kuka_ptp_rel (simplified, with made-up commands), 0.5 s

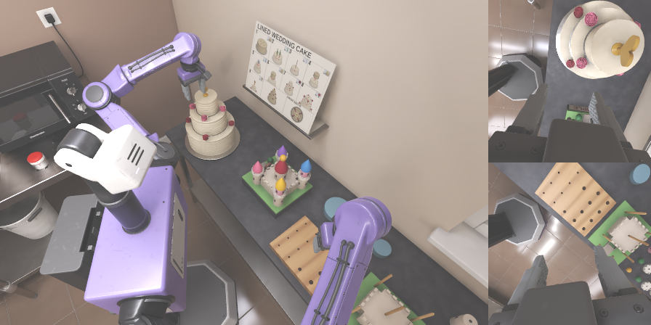R joints 106 29 106 81 -23 -138 27, 521 -97 419, 2 14 -99, 99 -12 1, 67. L joints 64 141 132 112 -18 -132 149, 178 588 396, -4 7 -100, 86 51 0, 60. Torso joints 763. Base. Camera 289 -314 1073, 5 61 -79, 99 -11 -2

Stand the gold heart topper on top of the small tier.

END
